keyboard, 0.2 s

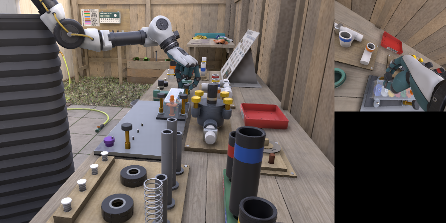R 73 229 956, 0 100 0, 90 0 -44, 27, tips 17 24 124, 24 65 125, 6 67 125, -10 43 56, -22 41 51. Base. Camera 326, 0 33 94, 100 0 0

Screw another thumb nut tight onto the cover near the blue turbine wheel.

> r1 s1 thumb -1 1 0 index 0 3 0 middle 0 1 0 ring 0 -2 2 little 0 -1 2
